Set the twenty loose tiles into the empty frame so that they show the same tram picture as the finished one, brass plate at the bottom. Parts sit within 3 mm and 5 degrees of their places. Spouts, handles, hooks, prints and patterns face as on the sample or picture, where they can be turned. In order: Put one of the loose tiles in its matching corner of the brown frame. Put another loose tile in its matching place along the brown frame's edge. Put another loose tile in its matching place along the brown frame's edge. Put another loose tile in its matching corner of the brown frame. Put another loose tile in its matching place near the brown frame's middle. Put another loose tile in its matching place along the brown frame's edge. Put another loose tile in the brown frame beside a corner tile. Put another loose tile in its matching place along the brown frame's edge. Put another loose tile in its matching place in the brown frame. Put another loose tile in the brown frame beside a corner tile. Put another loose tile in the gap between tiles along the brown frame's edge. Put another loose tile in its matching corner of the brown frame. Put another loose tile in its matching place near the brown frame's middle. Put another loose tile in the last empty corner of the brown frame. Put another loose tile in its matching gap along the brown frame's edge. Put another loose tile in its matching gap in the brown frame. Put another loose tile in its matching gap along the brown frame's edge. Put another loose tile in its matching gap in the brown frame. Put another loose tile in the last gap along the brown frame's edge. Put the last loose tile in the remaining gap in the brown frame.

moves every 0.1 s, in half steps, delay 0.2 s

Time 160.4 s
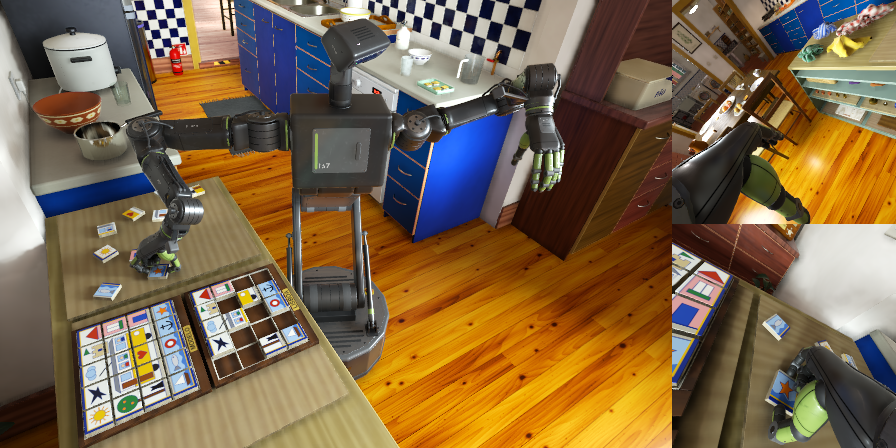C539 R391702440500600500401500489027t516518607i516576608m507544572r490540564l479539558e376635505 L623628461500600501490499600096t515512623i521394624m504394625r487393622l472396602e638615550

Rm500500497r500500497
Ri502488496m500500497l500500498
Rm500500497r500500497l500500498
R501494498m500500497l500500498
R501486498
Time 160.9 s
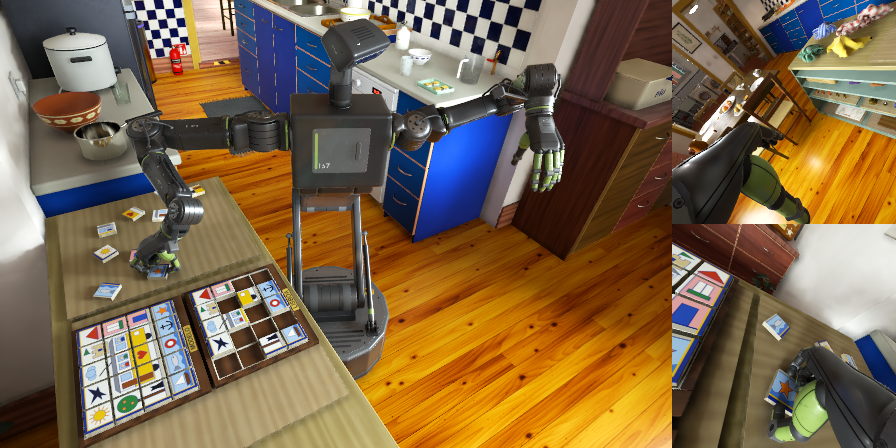C539 R391702440500600500401500489026t517519607i516576608m507544568r491540560l479540554e376635505 L623628461500600501490499600096t515512623i521394624m504394625r487393622l472396602e638615550

R510472497m500500497r499501498l500501498
R526460499
R552456496500496500500
R579462494502492501500t500512496m500501498r500501499l500501499
R598472492502488501500e518478429 Le500500500
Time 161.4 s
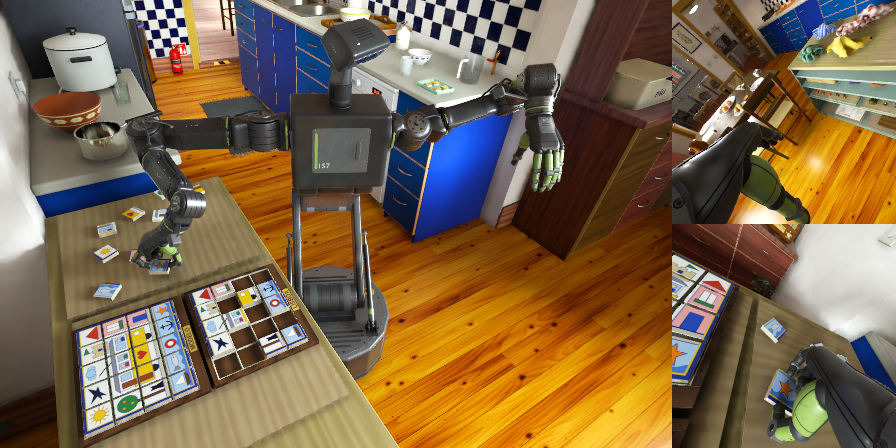C539 R397695440500600499401500488026t517519607i516576608m507544564r490541557l479540552e376635503 L623628461500600501490499600096t515512623i521394624m504394625r487393622l472396602e638615550

R604484494500486500500e529474417
R604492494500486500500r500501499l500501500
R605500496501484498500
R605500496501482498500
R606500494500480500500e559484407
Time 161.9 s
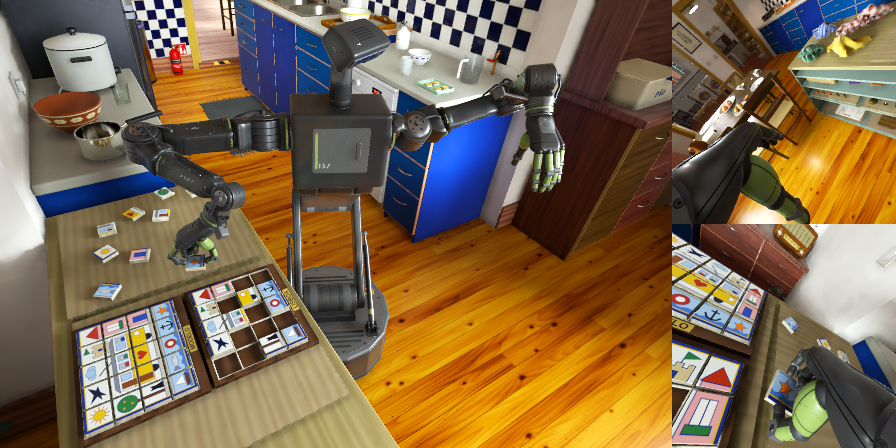C539 R424691438499600500403499476027t517519607i516576608m507545562r490542556l478542551e384629481 L623629461500600501490499600096t515512623i521394624m504394625r487393622l472396602e638615550

R606504494500480500500e572472406
R604506494501478498500e584470413
R595510496501478498500e587468425
R578512495500482500500e576478441
R554514498500486500500e553494462
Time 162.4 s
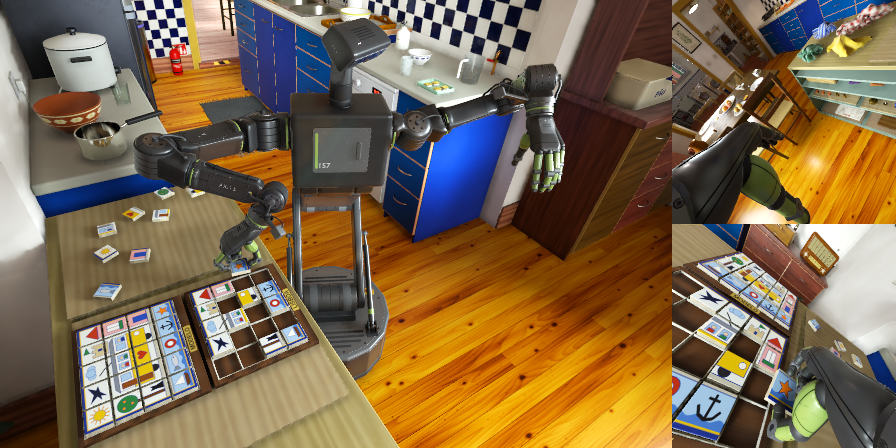C539 R452693437499600500409499458027t517519607i516576608m507545562r490542556l478542551e404623457 L624629461500600501490499600096t515512623i521394624m504394625r487393622l472396602e638615550

R531514498501492498500
R513510499500496497500
hold
hold
hold
